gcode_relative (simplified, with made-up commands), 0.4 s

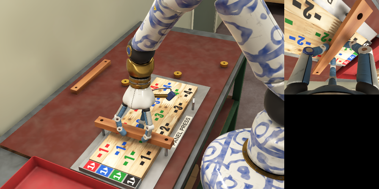R 436 22 80, 0 16 -99, 0 99 16, 50, tips 0 -16 147, 33 25 147, -33 25 147. Base. Camera 88 655 722, 38 -72 -58, -90 -44 -3

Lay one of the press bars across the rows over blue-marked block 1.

G91 G1 X0.0 Y0.0 Z-17.4 A0.0 B0.0 C0.0 S35.4
